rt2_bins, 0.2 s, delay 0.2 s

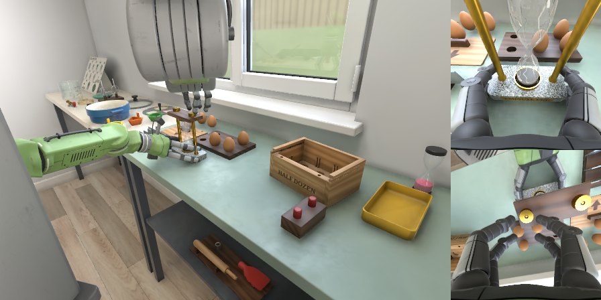R 528 -25 186, 0 0 -100, 71 70 0, 33, tips 19 -24 147, 18 25 147, -18 24 147, -18 -24 147. L 533 40 30, 77 -47 -42, -52 -85 -1, 103, tips 18 64 148, 18 -55 151, -18 -73 146, -18 79 144. Base. Camera -190 -322 390, 87 25 -43, 26 -96 -4

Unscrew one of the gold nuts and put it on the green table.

0 123 127 125 130 128 61 188 128 128 128 128 128 128 128 128 128 128 128 128 128 128 128 128 128 128 77 128 128 128 128 128 128 128 128 128 128 128 128 128 128 128
